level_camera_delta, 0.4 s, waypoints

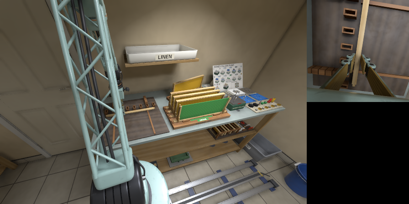R -260 587 641, 0 100 0, 25 0 -97, 24. Base. Head -106 37. Camera 629, 0 60 80, 100 0 0

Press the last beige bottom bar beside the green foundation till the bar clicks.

R500500500500500500485 B500500500
